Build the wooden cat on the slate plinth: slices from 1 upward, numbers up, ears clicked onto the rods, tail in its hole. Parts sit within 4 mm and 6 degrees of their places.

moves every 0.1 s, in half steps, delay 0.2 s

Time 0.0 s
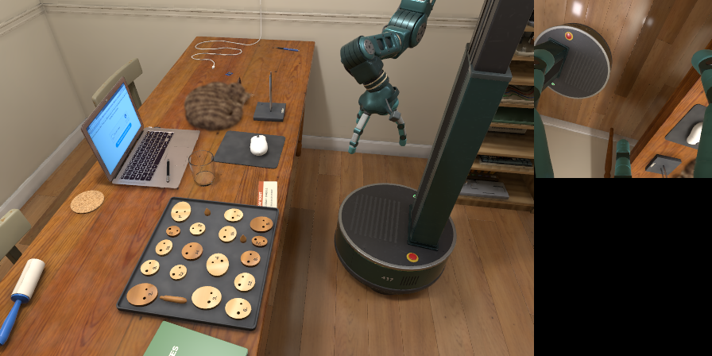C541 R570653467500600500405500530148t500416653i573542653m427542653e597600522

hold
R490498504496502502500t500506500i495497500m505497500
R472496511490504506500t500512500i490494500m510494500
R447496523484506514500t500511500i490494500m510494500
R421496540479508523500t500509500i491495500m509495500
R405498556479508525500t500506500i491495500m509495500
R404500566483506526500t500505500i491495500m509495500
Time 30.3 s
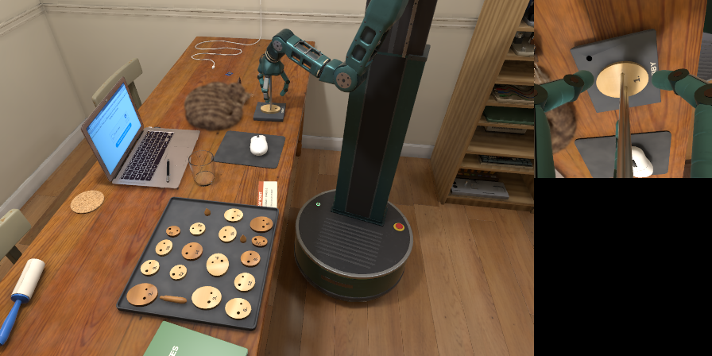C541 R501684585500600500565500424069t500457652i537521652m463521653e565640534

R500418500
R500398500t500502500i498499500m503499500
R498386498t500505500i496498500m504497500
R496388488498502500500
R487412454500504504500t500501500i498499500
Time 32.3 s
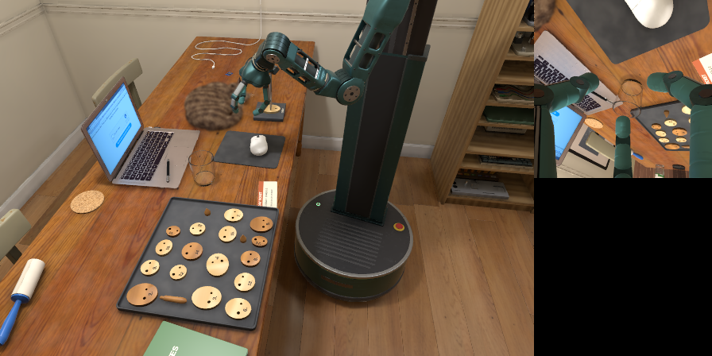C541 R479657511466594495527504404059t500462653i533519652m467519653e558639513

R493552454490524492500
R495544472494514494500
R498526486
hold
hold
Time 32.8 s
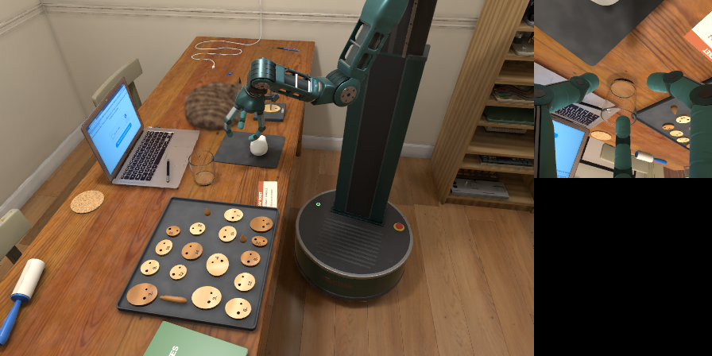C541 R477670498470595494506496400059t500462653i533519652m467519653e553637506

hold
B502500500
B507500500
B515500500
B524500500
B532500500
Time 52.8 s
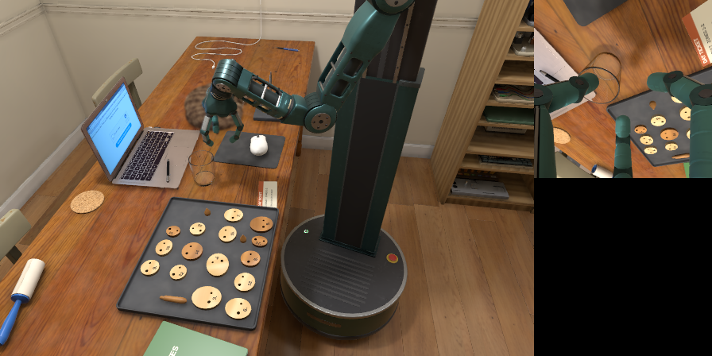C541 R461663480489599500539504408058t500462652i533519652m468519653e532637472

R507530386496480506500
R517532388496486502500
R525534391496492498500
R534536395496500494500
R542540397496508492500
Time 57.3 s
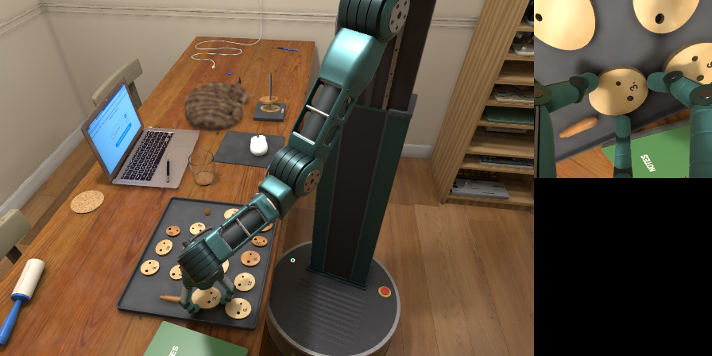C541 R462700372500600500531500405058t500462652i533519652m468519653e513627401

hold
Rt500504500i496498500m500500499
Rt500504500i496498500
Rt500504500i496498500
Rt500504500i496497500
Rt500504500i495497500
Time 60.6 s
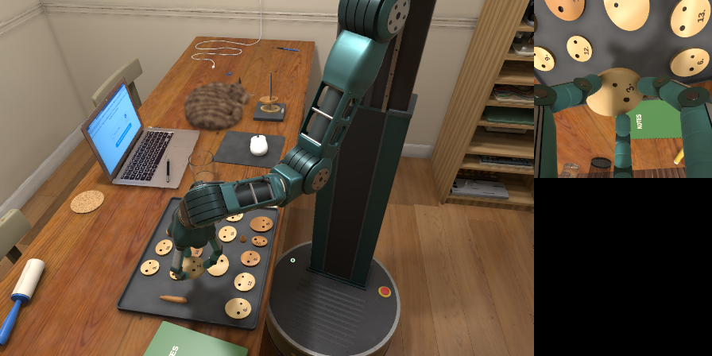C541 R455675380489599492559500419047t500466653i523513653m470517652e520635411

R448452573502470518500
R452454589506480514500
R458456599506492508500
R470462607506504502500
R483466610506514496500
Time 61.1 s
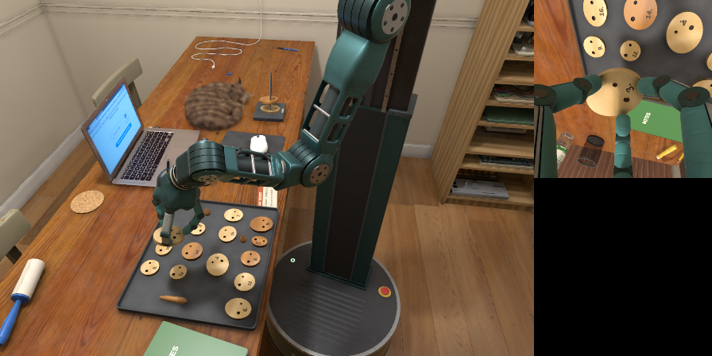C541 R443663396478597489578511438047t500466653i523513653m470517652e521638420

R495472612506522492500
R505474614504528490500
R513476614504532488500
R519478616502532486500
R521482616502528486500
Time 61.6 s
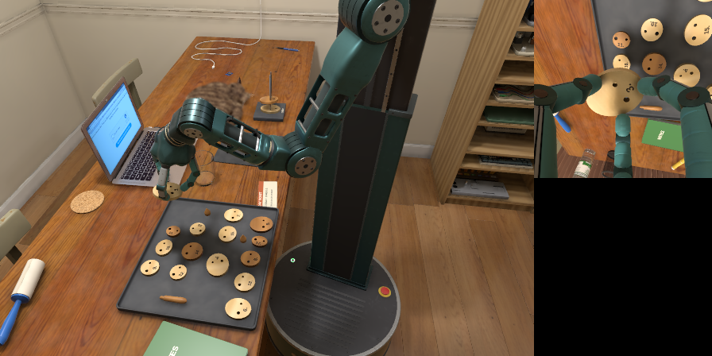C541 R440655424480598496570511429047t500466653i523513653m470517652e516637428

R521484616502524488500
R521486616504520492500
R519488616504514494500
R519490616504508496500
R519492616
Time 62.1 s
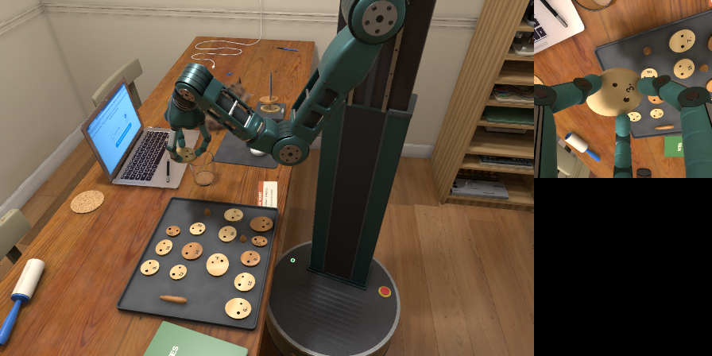C541 R445651454490599500552505415047t500466653i523513653m470517652e512635437

R521494618
R525496617504500498500
R529500615504502498500
R535502611502506498500
R543502609500512496500
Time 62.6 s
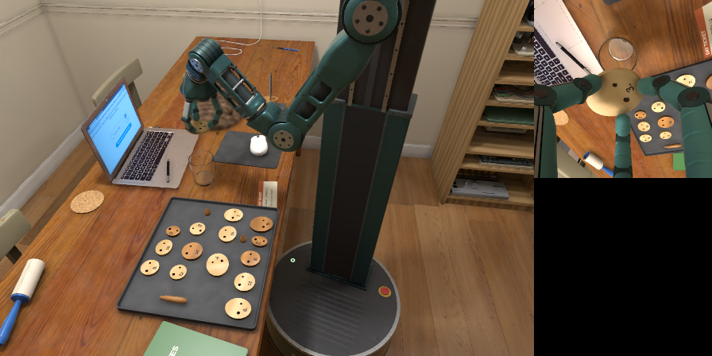C541 R451649484493600502549505413047t500466653i523513653m470517652e512634450

R547504609498516494500
R548508607496520492500
R548512601496522492500
R540512581498516494500
R527510557
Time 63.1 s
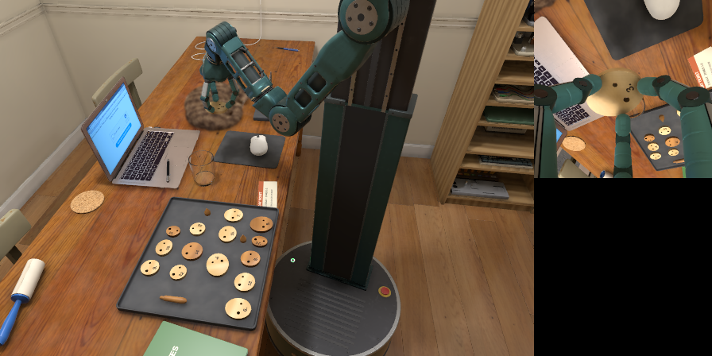C541 R462650512497600501540502408047t500466653i523513653m470517652e513631463

R513506528
R504502510
hold
hold
B497500500
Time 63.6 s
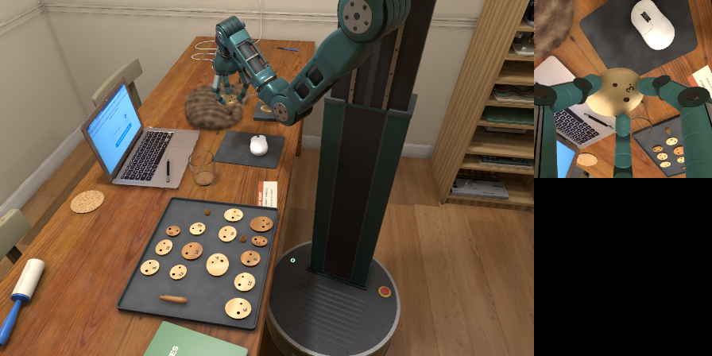C541 R468652525500600500533500406047t500466653i523513653m470517652e514629470

B487500500
B473500500
B459500500
B448500500
B440500499
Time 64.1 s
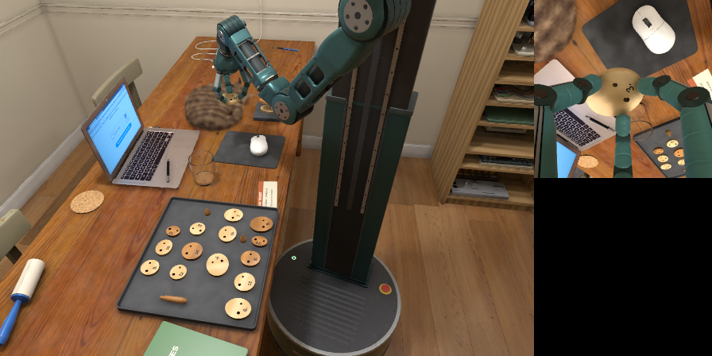C541 R469652528500600501533500406047t500466653i523513653m470517652e516629474

B435500499
B434500499
B437500500
B444500500
B453500500
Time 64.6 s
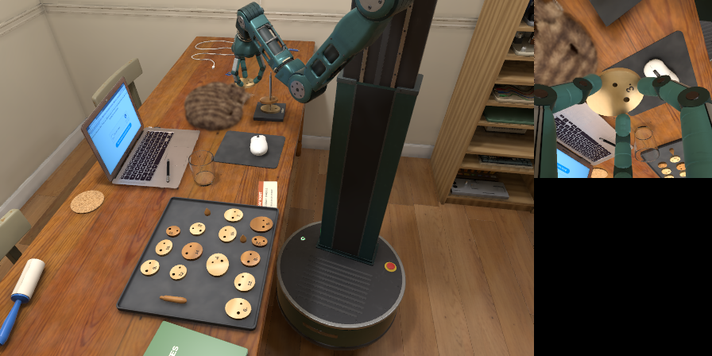C541 R482652557500600500533500406047t500466653i523513653m470517652e528629502

B466500499
B480500500
R498498492
hold
hold
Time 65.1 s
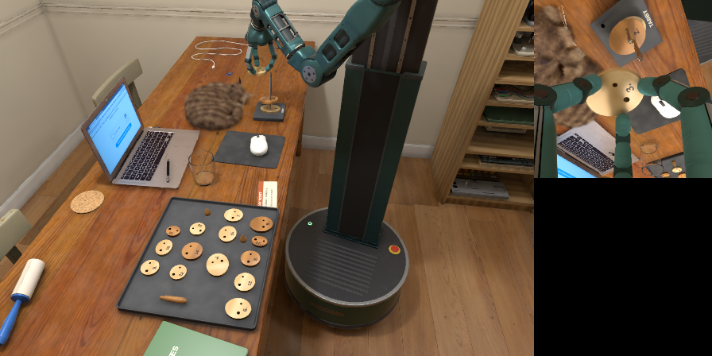C541 R491652578500600499533500406047t500466653i523513653m470517652e537629521

hold
hold
hold
hold
hold
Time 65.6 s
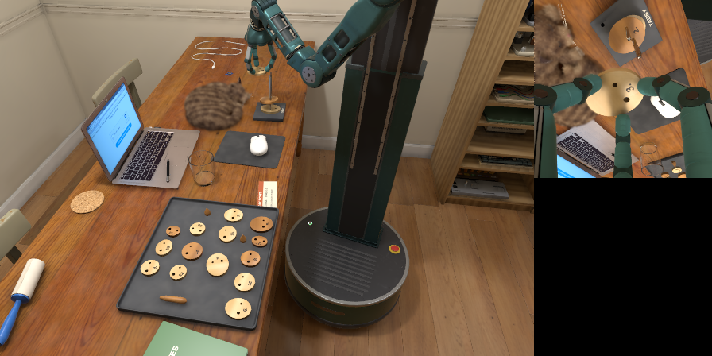C541 R490652576500600500533500406047t500466653i523513653m470517652e537629521

R520500512
R543504527
R553512533
R545516525
R526512513
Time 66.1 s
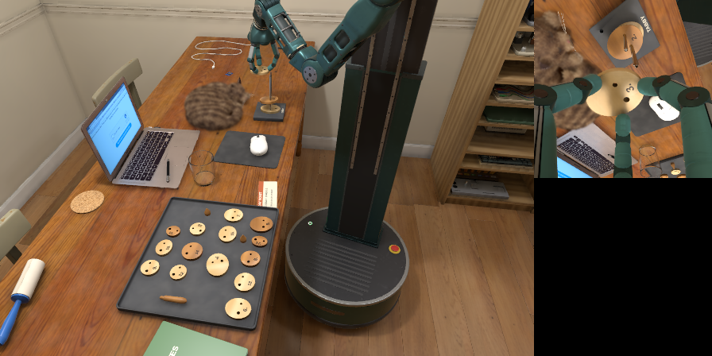C541 R494652579500600500533500406047t500466653i523513653m470517652e539630522

hold
hold
hold
hold
hold
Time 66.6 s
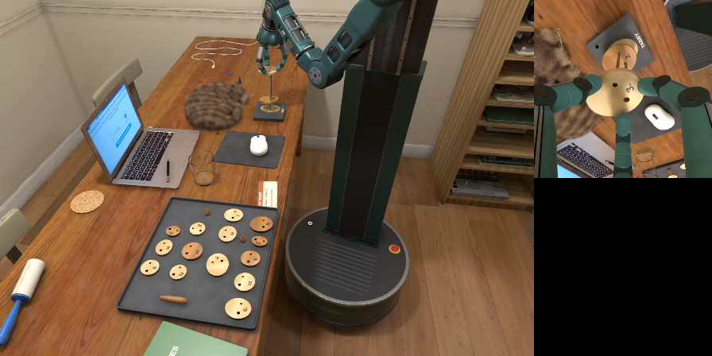C541 R500655582500600500533500406047t500466653i523513653m470517652e543631523

R502500500
R502504500
R500508500
R500510500
R500510500
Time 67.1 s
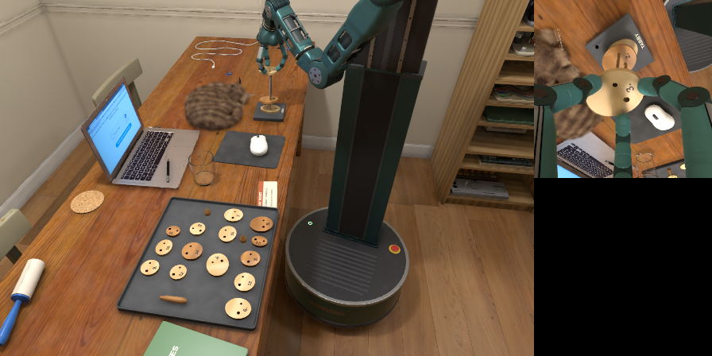C541 R501655582500600500533500406047t500466653i523513653m470517652e543631522

R502512500
R502514500
R500516502
R500510502
hold
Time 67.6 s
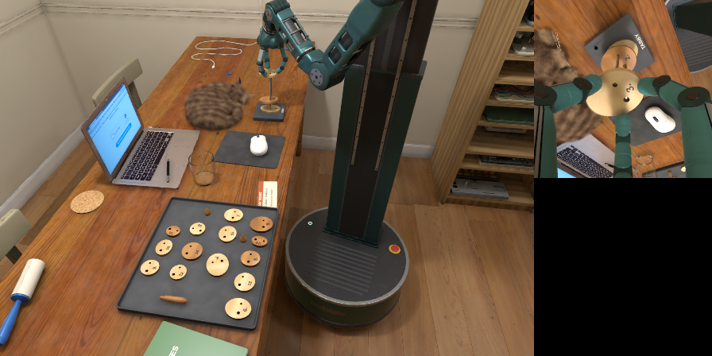C541 R501657582500600500533500406047t500466653i523513653m470517652e544632522

hold
hold
R500518502
R500538502
R500560500
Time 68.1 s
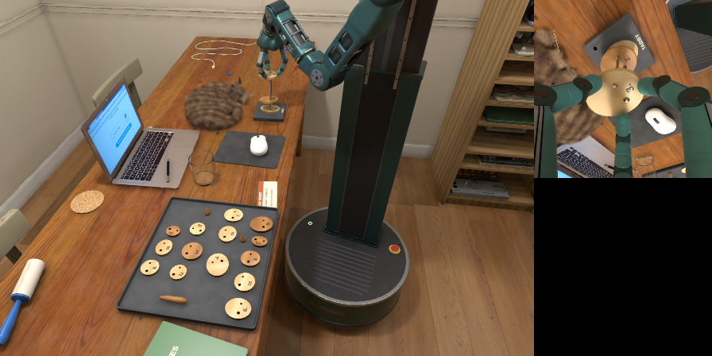C541 R501659582500600500533500406047t500466653i523513653m470517652e544632521

R500572500
R500580502
R500578502
R500564502
R502546500i488493495
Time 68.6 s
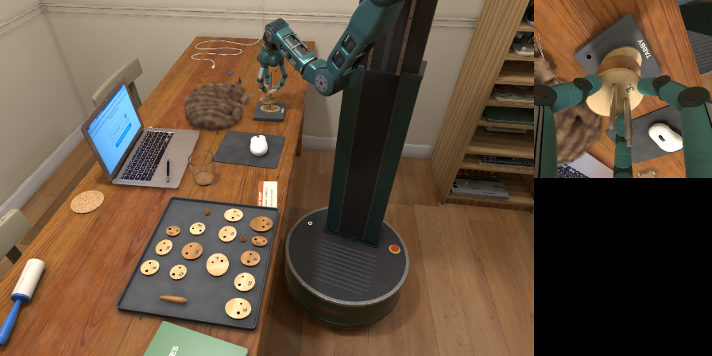C541 R500676582500600499533499406047t500466653i523513653m470517652e547635518

R502524500t500507498i493496496m508495497
R500510500t500501499i502501499m502499499
Rt500497500i509505500m498501500
Rt500496500i510506500m497501500
hold
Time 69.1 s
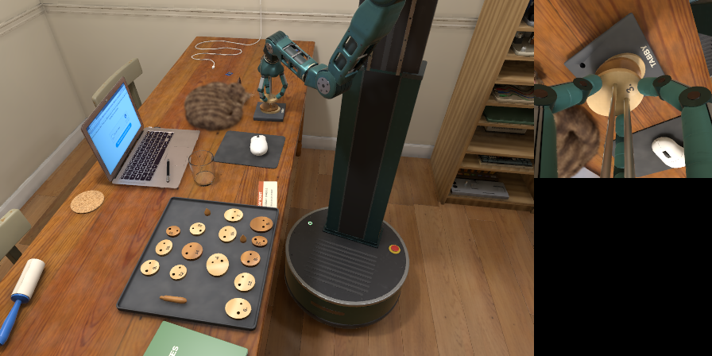C541 R501684582500600500533500406048t500466652i524514652m470517652e549636516

Ri504502500
hold
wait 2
R500478500
R500452500
R500420502
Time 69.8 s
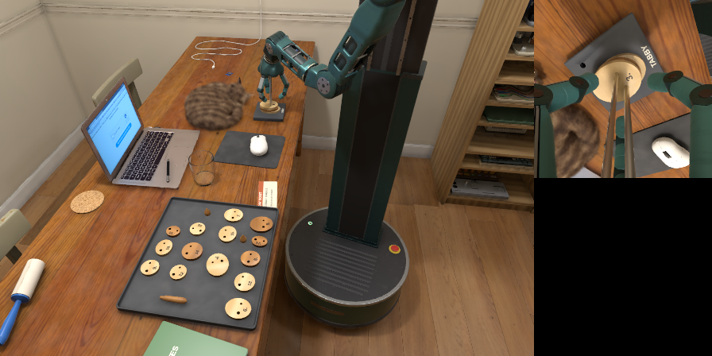C541 R501684582500600500533500406059t500462652i533519652m467519652e549636516

R500400500
R498388494t500504499i495497499m505497499
R494392482500498500500t500501500i499499500m501499500
R481420450500494498500t500503499i496498499m504498499
R468452419498488498500t500499501i501501501m499501501
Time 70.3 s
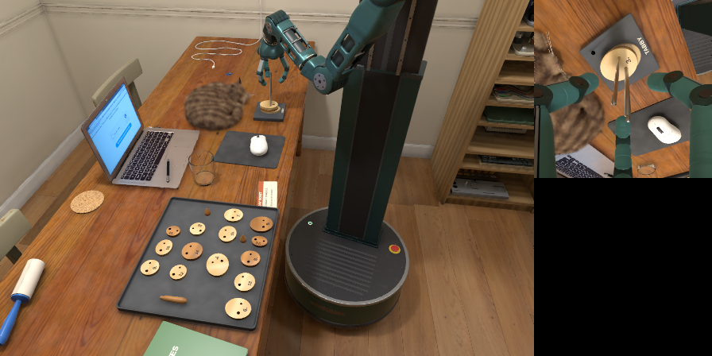C541 R500664582499600500533501406058t500463652i532519652m468519652e545634519

R462480397498482498500
R461494389498478500500
R463502387498474500500
R467506389498474500500
R467508389500474500500
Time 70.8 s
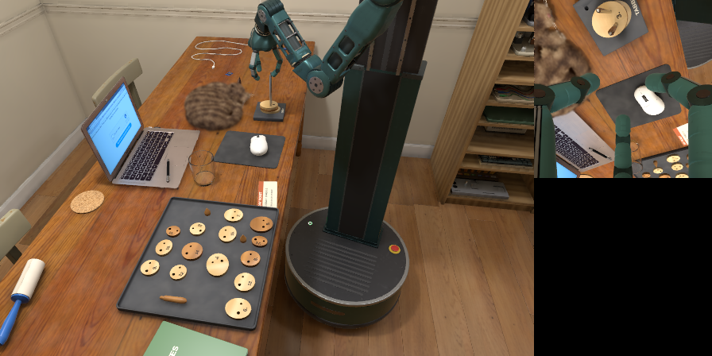C541 R493652562500600501544501410056t500463653i531518653m469518653e541635513

R469510389500472500500
R469512389498472500500
R471514389498470500500
R471516387498470500500
R473518389498470500500
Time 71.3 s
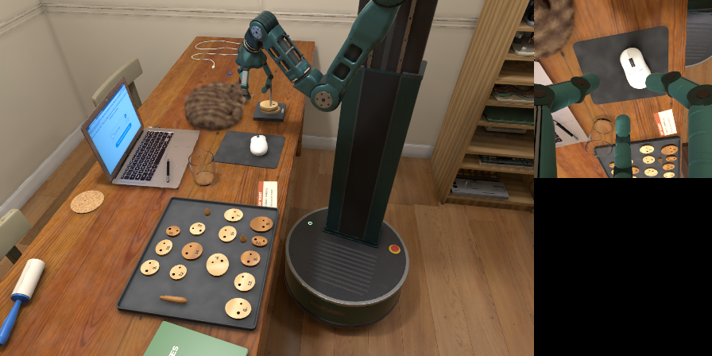C541 R484654534500600501564501423056t500463653i531518653m469518653e543638500

R473518389498470500500
R473518389498470500500
R475520389498470500500
R475522389498468500500
R477524388500468500500
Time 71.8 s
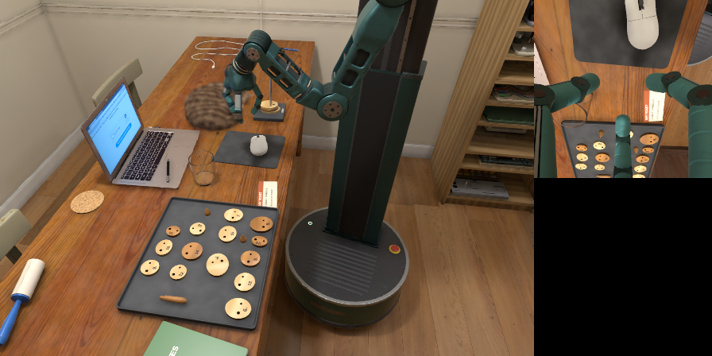C541 R477658505500600501582500443056t500463653i531518653m469518653e545640490

R477524388498468500500
R477524388498470500500
R477524388498470500500
R479526388498470502500
R483528388498470502500
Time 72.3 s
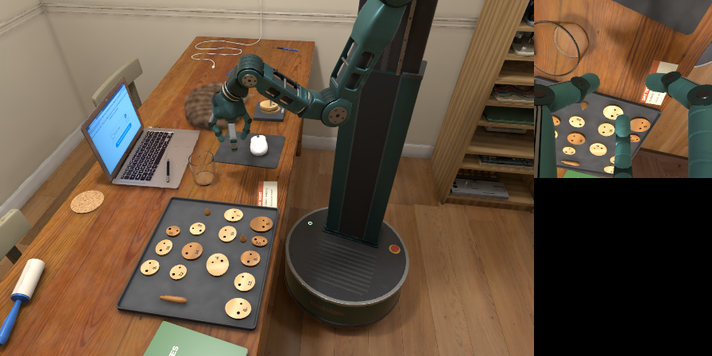C541 R471665477501600501595500468056t500463653i531518653m469518653e544639482

R485528388498470502500
R487528390498470500500
R487530390498470500500
R489532390498472500500
R493536388498472502500
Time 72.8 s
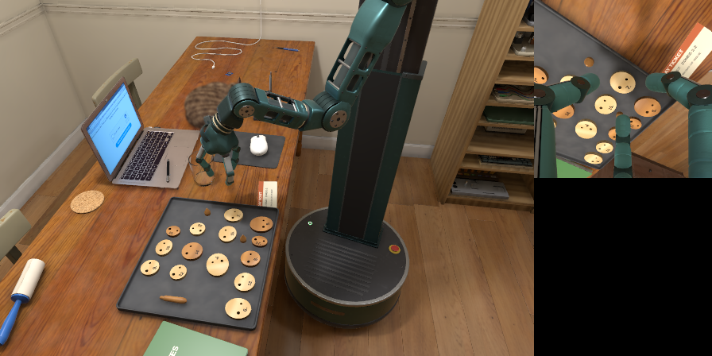C541 R467672448500600501600500494056t500463653i531518653m469518653e540637473

R495536390498474502500
R499540392500474502500
R501542392500476500500
R504546396498478500500
R504548404498482500500
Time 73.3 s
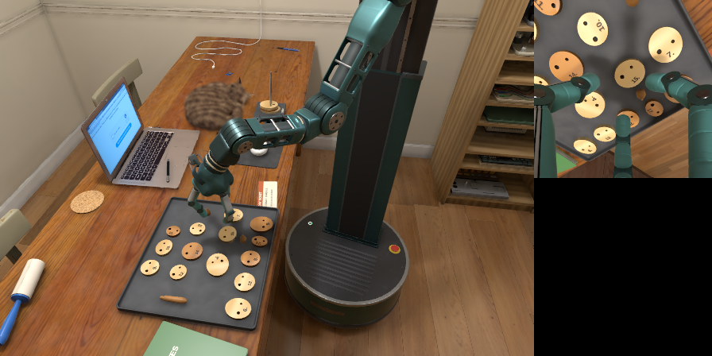C541 R465681420500600501598500518056t500463653i531518653m469518653e535631461

R504544426498488502500
R503534448
R501518476
R500506492
R498500502498500500500
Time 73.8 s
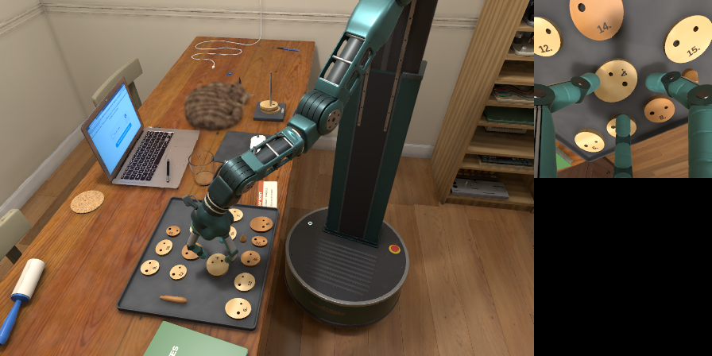C541 R466692398500600501595500531056t500463653i531518653m469518653e530621448

R498500502
hold
R500502500
R500510500
R500518502
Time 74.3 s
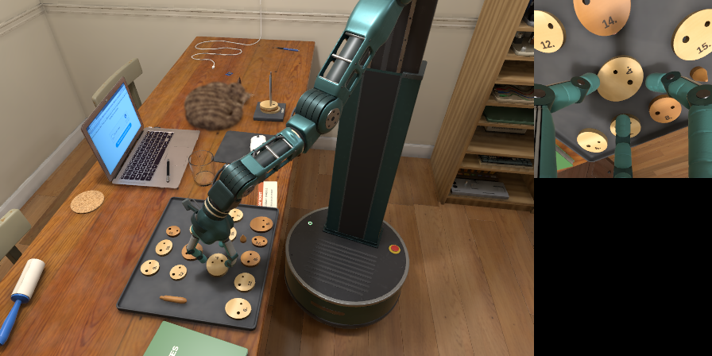C541 R466693397500600500595500531056t500463653i531518653m469518653e529620447

R498526502
R498528500
R498522500
R500516500
R500508500
